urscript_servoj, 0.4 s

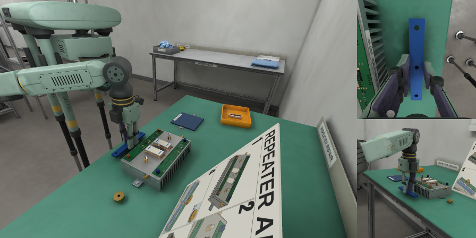R joints 79 100 -74 122 -73 97 -55, 598 -108 33, 0 0 -100, -98 -19 0, 21. Torso joints 581. Base. Camera 1020 -356 410, -54 66 -52, 76 64 3
servoj([1.3805, 1.7463, -1.2970, 2.1372, -1.2716, 1.6999, -0.9635])
rq_move(210)
set_torso([0.581])
set_base([0.000, 0.000, 0.0000])

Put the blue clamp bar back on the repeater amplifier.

servoj([1.3521, 1.8233, -1.1914, 2.0414, -1.1642, 1.7777, -0.9837])
rq_move(255)
set_base([0.000, 0.000, -0.0001])
